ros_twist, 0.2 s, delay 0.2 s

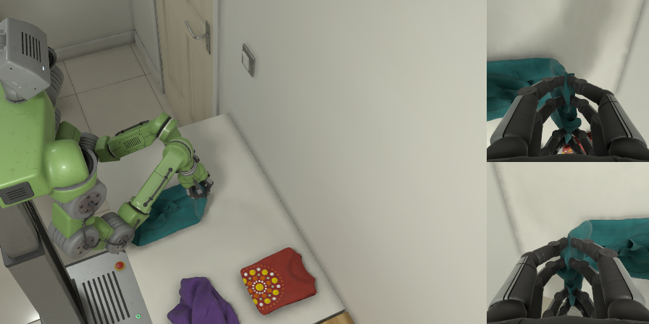R 465 -73 153, 29 0 -96, -96 0 -29, 0, tips 18 -6 147, 18 10 146, -18 7 146, -18 -10 147. L 461 39 152, 29 0 -96, 96 0 29, 0, tips 19 5 147, 18 -11 147, -18 -9 146, -18 8 148. Base. Camera 91 -1032 1658, 29 53 -79, 90 -43 5

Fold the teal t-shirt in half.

right_twist: {linear: {x: -0.093, y: -0.002, z: 0.009}, angular: {x: 0.00, y: -0.13, z: 0.00}}
right_gripper: {position: 0.000}
right_thumb: {thumb_x: 0.000, thumb_y: 0.000, thumb_z: 0.000}
right_index: {index_x: 0.000, index_y: 0.000, index_z: 0.000}
right_middle: {middle_x: 0.000, middle_y: 0.000, middle_z: 0.000}
right_ring: {ring_x: 0.000, ring_y: 0.000, ring_z: 0.000}
left_twist: {linear: {x: -0.097, y: -0.007, z: 0.009}, angular: {x: -0.01, y: -0.09, z: 0.00}}
left_gripper: {position: 0.000}
left_thumb: {thumb_x: 0.000, thumb_y: 0.000, thumb_z: 0.000}
left_index: {index_x: 0.000, index_y: 0.000, index_z: 0.000}
left_middle: {middle_x: 0.000, middle_y: 0.000, middle_z: 0.000}
left_ring: {ring_x: 0.000, ring_y: 0.000, ring_z: 0.000}
cmd_vel: {linear: {x: 0.000, y: 0.000}, angular: {z: 0.00}}
